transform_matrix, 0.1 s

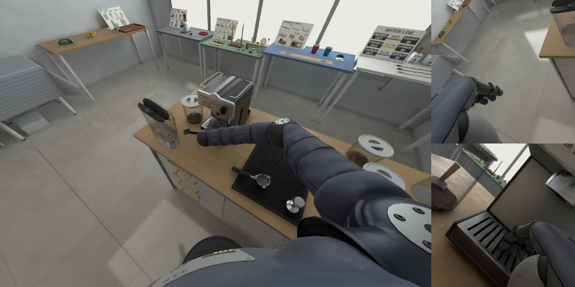R 683 -160 43, 33 -21 -92, 78 -49 39, 62, tips 15 10 125, 21 85 125, 4 88 125, -13 85 122, -28 88 109. L 399 468 392, 0 0 -100, -100 0 0, 96, tips 15 12 123, 21 -106 124, 4 -106 125, -13 -107 122, -28 -104 102. Base. Head -15 51. Camera 123 -19 649, 61 -16 -78, -26 -97 0
right matrix: 0.529 0.781 0.332 0.683 0.849 -0.485 -0.209 -0.160 -0.002 0.393 -0.920 0.043; gripper: 0.062; thumb: 0.015 0.010 0.125; index: 0.021 0.085 0.125; middle: 0.004 0.088 0.125; ring: -0.013 0.085 0.122; little: -0.028 0.088 0.109
left matrix: -0.001 -1.000 0.000 0.399 -1.000 0.001 0.000 0.468 0.000 0.000 -1.000 0.392; gripper: 0.096; thumb: 0.015 0.012 0.123; index: 0.021 -0.106 0.124; middle: 0.004 -0.106 0.125; ring: -0.013 -0.107 0.122; little: -0.028 -0.104 0.102
base: 0.000 0.000 0.000
head: -0.263 0.890

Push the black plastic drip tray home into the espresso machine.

right matrix: 0.530 0.786 0.318 0.681 0.848 -0.490 -0.203 -0.161 -0.003 0.377 -0.926 0.037; gripper: 0.046; thumb: 0.015 0.009 0.125; index: 0.021 0.084 0.125; middle: 0.004 0.076 0.125; little: -0.028 0.087 0.109
head: -0.260 0.890
